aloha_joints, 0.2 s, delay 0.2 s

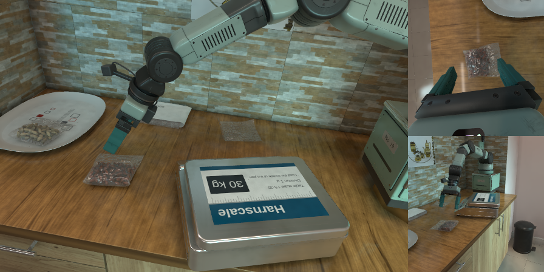R joints 93 71 23 54 -36 31 -161, 88 -780 953, 6 -48 -87, -99 -12 0, 94. Camera 641 -520 1344, -84 -8 -54, -15 99 9
[1.620, 1.240, 0.393, 0.942, -0.623, 0.540, -2.804, 1.00]

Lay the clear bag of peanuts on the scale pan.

[1.602, 1.339, 0.398, 0.830, -0.625, 0.547, -2.827, 1.00]
